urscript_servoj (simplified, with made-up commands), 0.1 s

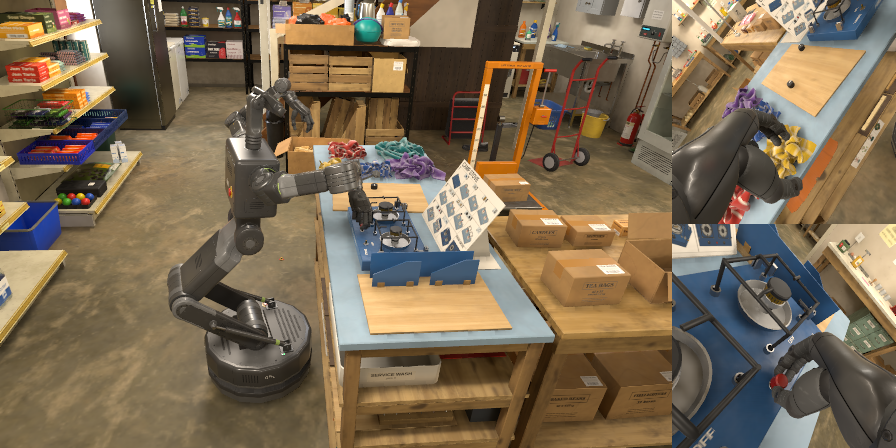R joints 132 49 -125 124 -90 106 -26, 382 -308 76, 0 0 -100, 3 -100 0, 12, tips 15 33 123, 23 61 125, 5 60 124, -10 43 56, -22 42 51. L joints 111 92 -64 109 116 -93 -13, 334 402 243, 0 0 -100, -77 64 0, 53, tips 15 -13 124, 24 -81 125, 6 -81 125, -10 -40 66, -22 -39 59. Torso joints 237. Base. Camera -266 -1750 962, 30 82 -49, 94 -33 3
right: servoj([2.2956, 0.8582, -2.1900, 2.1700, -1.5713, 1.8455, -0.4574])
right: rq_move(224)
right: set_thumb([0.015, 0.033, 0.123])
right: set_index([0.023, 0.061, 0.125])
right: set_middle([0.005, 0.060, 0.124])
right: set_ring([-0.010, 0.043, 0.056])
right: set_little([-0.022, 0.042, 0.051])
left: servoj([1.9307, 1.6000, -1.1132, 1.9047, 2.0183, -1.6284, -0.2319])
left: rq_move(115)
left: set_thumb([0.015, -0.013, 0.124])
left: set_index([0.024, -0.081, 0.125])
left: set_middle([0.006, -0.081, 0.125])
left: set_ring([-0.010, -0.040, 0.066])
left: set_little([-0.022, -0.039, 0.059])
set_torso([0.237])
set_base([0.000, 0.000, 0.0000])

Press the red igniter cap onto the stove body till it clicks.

right: servoj([2.2808, 0.8574, -2.1946, 2.1740, -1.5825, 1.8366, -0.4463])
right: rq_move(255)
right: set_thumb([0.018, 0.057, 0.113])
right: set_index([0.021, 0.047, 0.120])
right: set_middle([0.005, 0.049, 0.119])
left: rq_move(114)
left: set_thumb([0.015, -0.012, 0.124])
left: set_index([0.024, -0.080, 0.125])
left: set_middle([0.006, -0.080, 0.125])
left: set_ring([-0.010, -0.040, 0.065])
left: set_little([-0.021, -0.039, 0.059])
set_base([0.000, 0.000, 0.0001])
